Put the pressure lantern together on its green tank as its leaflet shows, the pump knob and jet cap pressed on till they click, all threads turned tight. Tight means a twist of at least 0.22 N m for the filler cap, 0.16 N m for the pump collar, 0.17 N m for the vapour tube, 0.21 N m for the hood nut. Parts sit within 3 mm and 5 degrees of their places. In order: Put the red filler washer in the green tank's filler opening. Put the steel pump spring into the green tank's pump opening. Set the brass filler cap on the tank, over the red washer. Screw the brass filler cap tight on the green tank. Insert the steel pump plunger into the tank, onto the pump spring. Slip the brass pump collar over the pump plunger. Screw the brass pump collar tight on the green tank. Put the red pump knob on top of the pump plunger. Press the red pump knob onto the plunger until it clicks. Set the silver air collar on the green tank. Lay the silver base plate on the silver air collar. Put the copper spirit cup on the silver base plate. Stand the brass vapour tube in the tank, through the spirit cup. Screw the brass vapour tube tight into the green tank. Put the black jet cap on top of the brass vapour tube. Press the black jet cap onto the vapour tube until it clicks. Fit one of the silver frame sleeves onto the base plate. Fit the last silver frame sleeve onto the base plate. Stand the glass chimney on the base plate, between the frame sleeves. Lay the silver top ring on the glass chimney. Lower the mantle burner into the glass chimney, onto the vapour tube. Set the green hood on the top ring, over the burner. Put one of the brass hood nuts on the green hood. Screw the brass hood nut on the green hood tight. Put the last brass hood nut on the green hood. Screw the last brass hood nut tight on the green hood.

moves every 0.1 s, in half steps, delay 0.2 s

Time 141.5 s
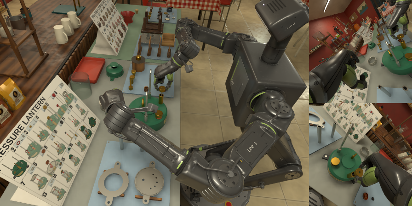C545 R514661437502600500400502492015t516526624i515567626m507544565r489543558l478540553e543623516 L471639381488593536529538412028t516483607i516424608m506456574r490460566l479461559e544621307

hold
R502500502
R502502500
R502504500
R502504502
hold
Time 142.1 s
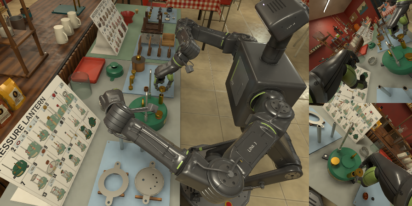C545 R514662437501600500400501492015t516526624i515567626m507544565r489543558l478540553e543624516 L471639381488593536529538412028t516483607i516424608m506456574r490460566l479461559e544621307

R504502502
R504504502
R502504502
R500504502
R502506502
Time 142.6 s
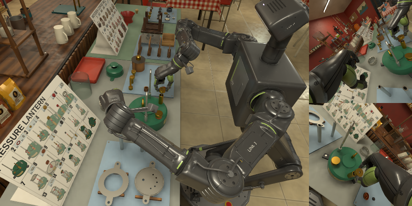C545 R514663437501600500400501492015t516526624i515567626m507544565r489543558l478540553e543625516 L471639381488593536529538412028t516483607i516424608m506456574r490460566l479461559e544621307

R502508502
R502508502
R502508500
R502510500
R500510502
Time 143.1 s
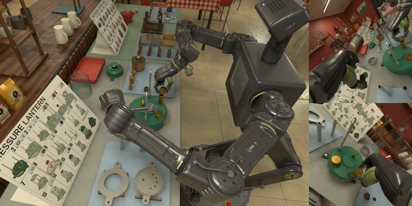C545 R514665438501600500400501492015t516526624i515567626m507544565r489543558l478540553e543626516 L471639381488593536529538412028t516483607i516424608m506456574r490460566l479461559e544621307

R500508502
R502508502
R502506502
R502502502
R502502502
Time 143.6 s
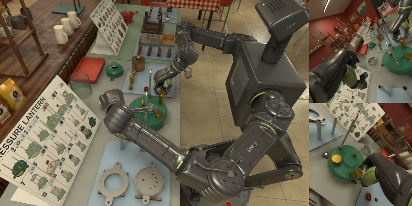C545 R514669437501600500400501492015t516526624i515567626m507544565r489543558l478540553e543628516 L471639381488593536529538412028t516483607i516424608m506456574r490460566l479461559e544621307

R502502500t500505499i501494498
R502502502m500500501r500499501l501500501
R502502502
R502502502i500494499
R502502502
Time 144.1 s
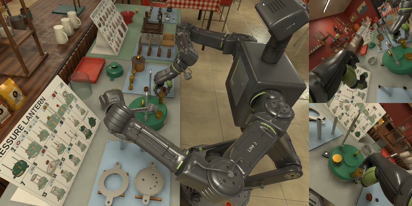C545 R514670437501600500400501492015t516526624i516567625m507544566r490542558l478540553e543629516 L471639381488593536529538412028t516483607i516424608m506456574r490460566l479461559e544621307

R502498502t500506499
Rt500507499i501492499
Ri501492498m500500499r500500499l500501499
Rr500501499
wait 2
Rt501513497i502487497
Rt500503499i500497499m500500502r500500501l500500501
Rt500495500i500505500m500500503r500499502l500500502
Rt497495500i502505500m500500503r500499503l500499502
Rt491498500i509502500m500500502l501499502
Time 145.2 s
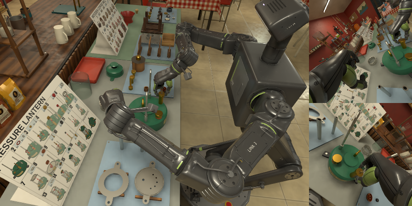C545 R514670437501600500400501492014t516526624i515566625m507544565r490542558l478541553e543629516 L471639381488593536529538412028t516483607i516424608m506456574r490460566l479461559e544621307

Rt485503500i514496500m500500502r500500502
Rt484508500i515492500m500500502r500500502l501500502
Rt491509500i509492500
Rt500510500i500491499m500500501l500500501
Rt508512499i494488497m500500501r500500501
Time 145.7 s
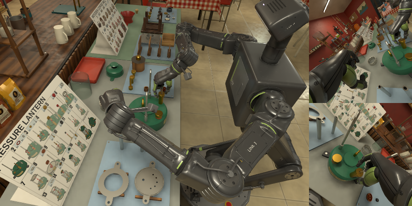C545 R514670437501600500400501492016t501525625i530566626m507544570r490542562l479540556e543629516 L471639381488593536529538412028t516483607i516424608m506456574r490460566l479461559e544621307

Rt510512499i492488497l500500501
Rt511508500i494492498m500500501
Rt511508499r500500501
Rt512508499i494493497
Rt513509498i493493496m500500501
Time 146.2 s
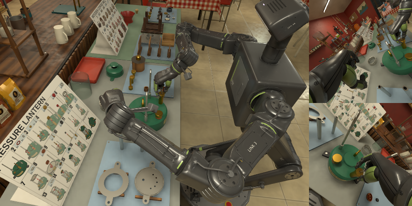C545 R514670437501600500400501492005t500532625i529559625m507544571r490542564l478540558e543629516 L471639381488593536529538412028t516483607i516424608m506456574r490460566l479461559e544621307

Rt513510497i492492496
Rt513511497i493491496
Rt512512496i494490496
Rt511514496i496489496
Ri498488497
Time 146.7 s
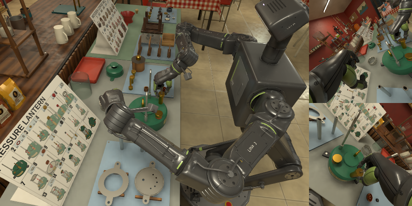C545 R514670437501600500400501492013t509526625i521564626m507544572r490542564l478540558e543629516 L471639381488593536529538412028t516483607i516424608m506456574r490460566l479461559e544621307

Rt502499499i498502500
Rt501495500i499505500
Rt499495500
Rt493497500i505503500
Rt485502500i512498500
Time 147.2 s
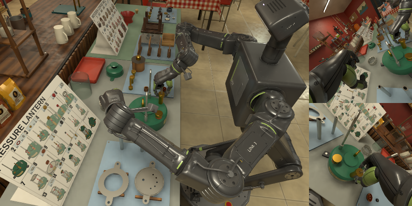C545 R514670437501600500400501492016t518525624i515567626m507544573r490542564l478540558e543629516 L471639381488593536529538412028t516483607i516424608m506456574r490460566l479461559e544621307

Rt482507500i517494500
Rt487509500i513491500
Rt496510500i504491499
Rt505512500i496489498
Rt509513499i492488497
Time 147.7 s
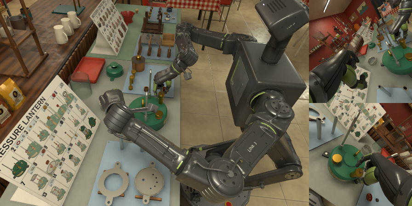C545 R514670437501600500400501492013t499527625i532565626m507544573r490542564l478540558e543629516 L471639381488593536529538412028t516483607i516424608m506456574r490460566l479461559e544621307

R502498502t511509500i494492498
Rt512508499
Ri494492497
Rt512508498i493492496
Rt513509497i493492496
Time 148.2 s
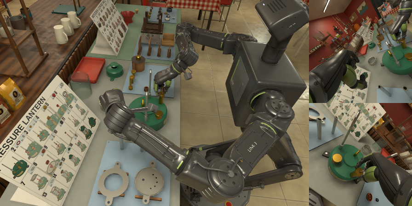C545 R514670437501600500400501492006t501531625i529559625m507544573r490542564l478540558e543629516 L471639381488593536529538412028t516483607i516424608m506456574r490460566l479461559e544621307

Rt513510497i493492496
Rt512512496i493490496
Rt511513496i494489496
Rt509513497i497488497
Rt504499500i498501500
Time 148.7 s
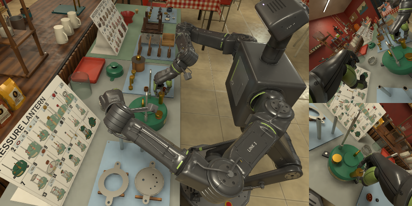C545 R514670437501600500400501492013t509527625i521564625m507544573r490542564l478540558e543629516 L471639381488593536529538412028t516483607i516424608m506456574r490460566l479461559e544621307

Rt502496500i499504500
Rt501495500i499505500
Rt496496500i502503500
Rt489500500i510500500
Rt483505500i516495500
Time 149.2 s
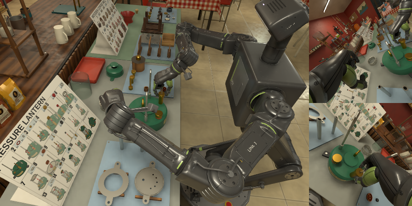C545 R514670437501600500400501492019t517523625i515570625m507544573r490542564l478540558e543629516 L471639381488593536529538412028t516483607i516424608m506456574r490460566l479461559e544621307

Rt484509500i516492500
Rt492509499i508491499
Rt502511499i499490498
Rt509513499i493488497
Rt510512499i493489497
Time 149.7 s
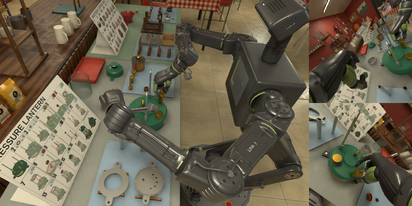C545 R514670437501600500400501492010t498529625i533563625m507544573r490542564l478540558e543629516 L471639381488593536529538412028t516483607i516424608m506456574r490460566l479461559e544621307

Rt511508500i494492498
Rt511507499i494493497
Rt512507499i493493497
Rt513508498i493493497
Rt514509497i493492496
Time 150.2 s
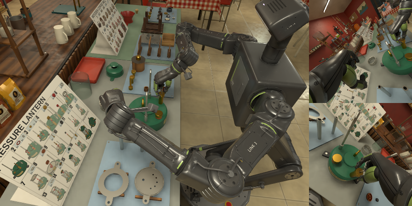C545 R514670437501600500400501492006t501531625i529559625m507544573r490542564l478540558e543629516 L471639381488593536529538412028t516483607i516424608m506456574r490460566l479461559e544621307

R502500502t513511497i493491496
Rt512512496i493490496
Rt510513497
Rt508514496i499488497
Rt503498500i499503501
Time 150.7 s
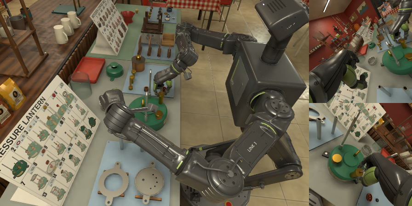C545 R514670437501600500400501492014t512526625i518565625m507544573r490542564l478540558e543629516 L471639381488593536529538412028t516483607i516424608m506456574r490460566l479461559e544621307

Rt501495500i499505501
Rt499495500i500505500
Rt492498500i507502500
Rt485503500i514497500
Rt482507500i516493500
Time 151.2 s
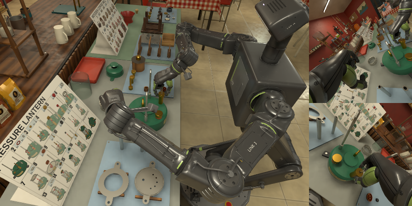C545 R514670437501600500400501492019t517523625i515569626m507544573r490542564l478540558e543629516 L471639381488593536529538412028t516483607i516424608m506456574r490460566l479461559e544621307

Rt488509500i511492499
Rt497510500i502491499
Rt506512499i495488497
Rt510513499i492487497
Rt511508499i494491497
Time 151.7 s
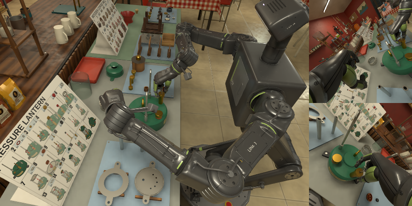C545 R514670437501600500400501492008t498530625i533562625m507544573r490542564l478540558e543629516 L471639381488593536529538412028t516483607i516424608m506456574r490460566l479461559e544621307

Rt512507499i495492497
Rt512507499i494492497
Rt513508498i493493496
Rt513509498i492492496
Rt514510497i493491496
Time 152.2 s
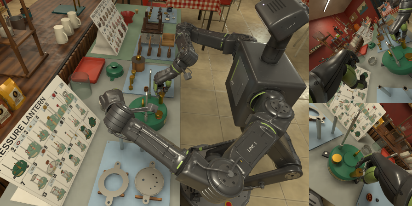C545 R514670437501600500400501492007t502530625i528560625m507544573r490542564l478540558e543629516 L471639381488593536529538412028t516483607i516424608m506456574r490460566l479461559e544621307

Rt513511497i493490497
Rt512513497
Ri497488497
Rt505499500i498501500
Rt503496500i499504500
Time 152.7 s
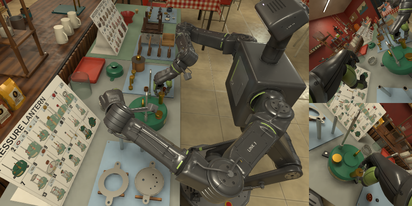C545 R514670437501600500400501492014t513526625i517566626m507544573r490542564l478540558e543629516 L471639381488593536529538412028t516483607i516424608m506456574r490460566l479461559e544621307

Rt501495499i499504499
Rt495497499i504503499
R502500502t487501500i511499500
Rt482506500i516495500
Rt484508500i514492500
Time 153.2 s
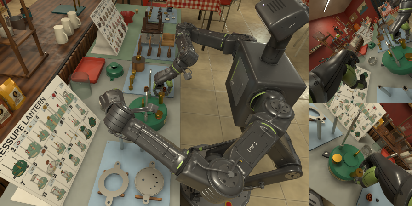C545 R514670437501600500400501492020t517522625i515570625m507544573r490542564l478540558e543629516 L471639381488593536529538412028t516483607i516424608m506456574r490460566l479461559e544621307

R502498502t494509500i506491500
Rt504511500i498489499
Rt510513499i493487497
Rt512509500i494491497
Rt511508499i494492497
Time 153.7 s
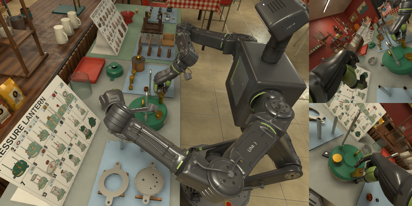C545 R514670437501600500400501492006t499531625i532560625m507544573r490542564l478540558e543629516 L471639381488593536529538412028t516483607i516424608m506456574r490460566l479461559e544621307

Rt511508499i494493497
Rt511508498i493493496
Rt512509497i492493496
Rt512510497i492492496
Rt512512497i493491497
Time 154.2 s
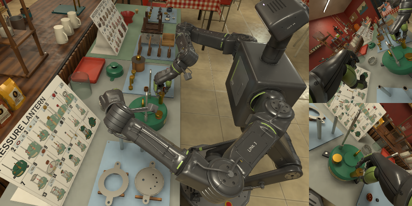C545 R514670437501600500400501492008t503530625i528560625m507544573r490542564l478540558e543629516 L471639381488593536529538412028t516483607i516424608m506456574r490460566l479461559e544621307

Rt511513497i495489497
Rt510514496i497488497
Rt504500499i497501500
Rt501497499i498503500
R502498500498500500500t501495500i499505500
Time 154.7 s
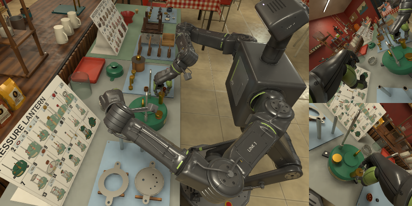C545 R514670437501600500400501492014t516526625i516566626m507544573r490542564l478540558e543629516 L471639381488593536529538412028t516483607i516424608m506456574r490460566l479461559e544621307

Rt497497500i501503500
Rt490499500i508501500
Rt484504500i515496500
R502498502t483508500i516493500
Rt490509500i510492499
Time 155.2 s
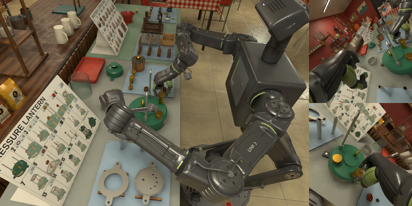C545 R514670437501600499400501492021t513522625i517570626m507544573r490542564l478540558e544629516 L471639381488593536529538412028t516483607i516424608m506456574r490460566l479461559e544621307

Rt500510499i501490498
Rt508512499i494488497
Rt510513499i492488497
Rt511508500i494492498
Rt511508499
